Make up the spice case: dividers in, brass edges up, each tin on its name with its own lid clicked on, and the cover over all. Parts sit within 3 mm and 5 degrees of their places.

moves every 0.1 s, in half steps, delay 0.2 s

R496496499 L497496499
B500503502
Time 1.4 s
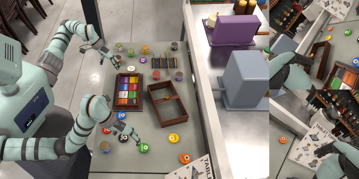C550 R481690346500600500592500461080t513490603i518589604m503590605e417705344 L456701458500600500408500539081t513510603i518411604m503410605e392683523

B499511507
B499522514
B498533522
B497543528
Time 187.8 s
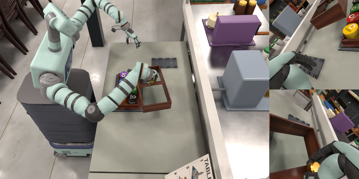C550 R508727451501600500568500573012t512525604i520549605m505549606e441705386 L485735542500600500415500553068t512500604i520421606m506420605e418689613

R432480534501510502500
R430484535500510500500
R430488535500508500500
R432496534501508502500
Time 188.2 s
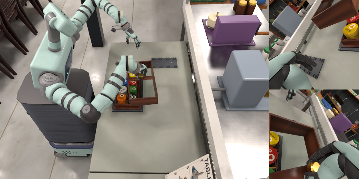C550 R493724459501600500574500568012t512525604i520549605m505549606e438700383 L485735542500600500415500553068t512500604i520421606m506420605e418689613

R435504533501510502500
R445510530501508502500
R457518521501504502500
R471520514502502499500
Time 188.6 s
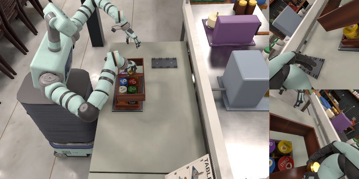C550 R480726466500600500578500562012t512525604i520549605m505549606e438697383 L485735542500600500415500553068t512500604i520421606m506420605e418689613

R483520506500502500500
R490512501
hold
hold
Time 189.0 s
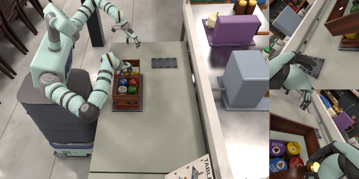C550 R476731468500600500579500561012t512525604i520549605m505549606e438699383 L485735542500600500415500553068t512500604i520421606m506420605e418690613

hold
hold
hold
R500494500
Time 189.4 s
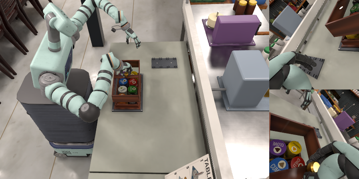C550 R475731468500600500579500561012t512525604i520549605m505549606e438699383 L485735542500600500415500553068t512500604i520421606m506420605e418689613

R500496500
hold
R497494499
hold
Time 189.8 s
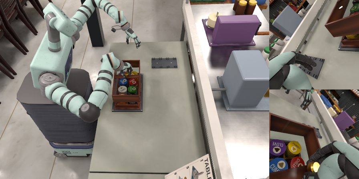C550 R476731468500600500579500561012t512525604i520549605m505549606e438699383 L485735542500600500415500553068t512500604i520421606m506420605e418689613

hold
R496494499497502497500
R494494502492502494500
R496498501
R496504501
R497512499
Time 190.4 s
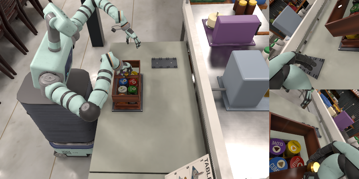C550 R476731468502600496579500561012t512525604i520549605m505549606e439698384 L485735542500600500415500553068t512500604i520421606m506420605e418689613

R497518499
R496522499
R496520499
R497516499
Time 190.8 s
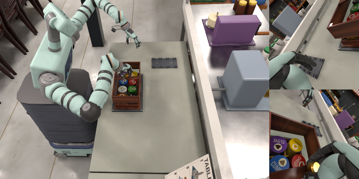C550 R476735468502600496580501561012t512525604i520549605m505549606e439701384 L485735542500600500415500553068t512500604i520421606m506420605e418689613

R497512499
R497510499
R497508499
R498510501
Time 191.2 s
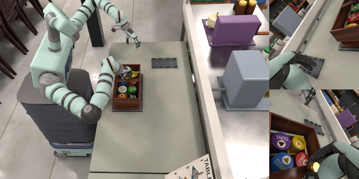C550 R476740468502600496579501561012t512525604i520549605m505549606e439704384 L485735542500600500415500553068t512500604i520421606m506420605e418689613

R498512501
R497512499
R497512499
R497510499
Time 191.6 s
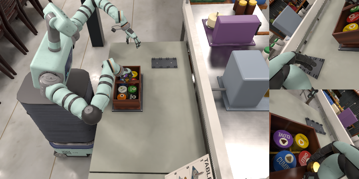C550 R476743469502600496580501561012t512525604i520549605m505549606e439706383 L485735542500600500415500553068t512500604i520421606m506420605e418689613

R497508499
R496506499
R497502499
R498498501
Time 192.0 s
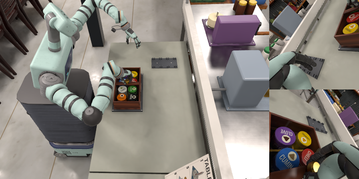C550 R476747468502600496580501561012t512525604i520549605m505549606e439708383 L485735542500600500415500553068t512500604i520421606m506420605e418689613

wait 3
R497496499t501506499i499497499m500497499
Rt500501500i500499500m500499500
Rt500499500i500501500m500501500
Rt500498500i500502500m500502500
Rt500498500i500502500m500503500
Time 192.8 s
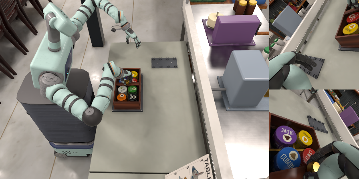C550 R476747468502600496580501561016t512523605i520551606m505551606e439708383 L485735542500600500415500553068t512500604i520421606m506420605e418689613

Rt500497500i500503500m500503500
Rt500491499i500511499m500511499
R497496499t500487500i500515500m500518499
Rt500484500i500518500m500519499
Rt500483500i500518500m500518500
hold
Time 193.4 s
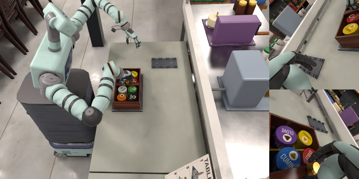C550 R476747468502600496580501561038t512513605i521563605m505564605e439708383 L485735542500600500415500553068t512500604i520421606m506420605e418690613

R498492501t501494500
R497474499
R497454497
R497448484
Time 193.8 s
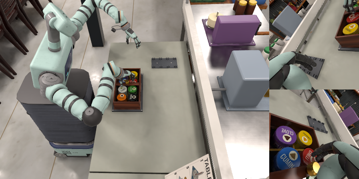C550 R476746468502600496579501561066t513500605i521578605m505578605e439707383 L485735542500600500415500553068t512500604i520421606m506420605e418690612

R498450465500502500500
R502454432501504502500
R502456402501506502500
R502464383503508501500
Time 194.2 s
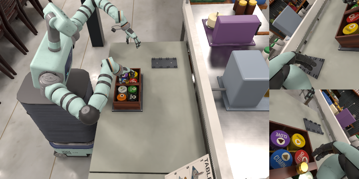C550 R476736463502600496580500560066t513500605i521578605m505579605e433700377 L485735543500600500415500553068t512500604i520421606m506420605e418689613

R503470374503508501500
R504476372501508502500
R503484370500510500500
R503490370500510500500
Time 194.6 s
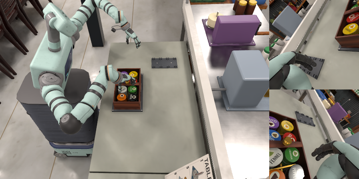C550 R477729437501600498583500555066t513500605i521578605m505579605e412695363 L485735542500600500415500553068t512500604i520421606m506420605e418690613

R502496372501508502500
R502508379503508501500
R504518389502508499500
R501528417500506500500
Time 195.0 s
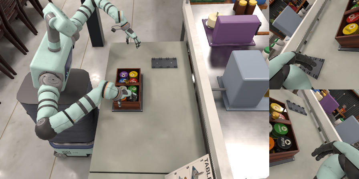C550 R478728409500600500587500550066t513500605i521578605m505579605e393690359 L485735542500600500415500553068t512500604i520421606m506420605e418690612

R499534449
R498522477
hold
hold
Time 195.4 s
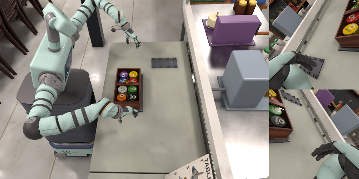C550 R479735393500600501588499547066t513500605i521578605m505579605e389688358 L485735542500600500415500553068t512500604i520421606m506420605e418690612

hold
hold
hold
hold
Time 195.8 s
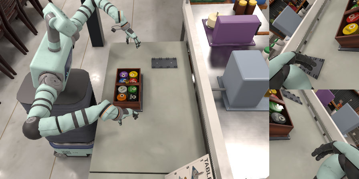C550 R479735393500600500588500547066t513500605i521578605m505579605e389688358 L485735542500600500415500553068t512500604i520421606m506420605e418690612

R499498503
hold
hold
hold
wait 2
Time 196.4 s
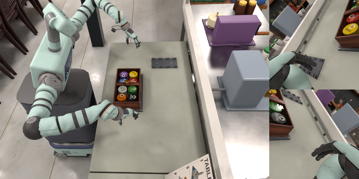C550 R479735393500600500588500547066t513500605i521578605m505579605e389688358 L485735542500600500415500553068t512500604i520421606m506420605e418690612

hold
hold
hold
hold
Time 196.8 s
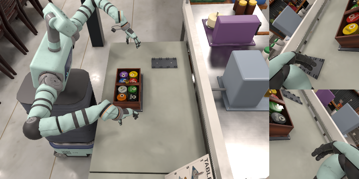C550 R479735393500600500588500547066t513500605i521578605m505579605e389688358 L485735542500600500415500553068t512500604i520421606m506420605e418690612

hold
hold
hold
hold
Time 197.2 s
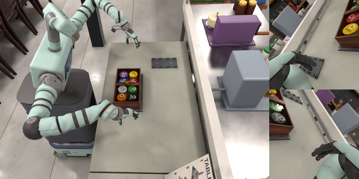C550 R479735393500600500588500547066t513500605i521578605m505579605e389688358 L485735542500600500415500553068t512500604i520421606m506420605e418690612

done
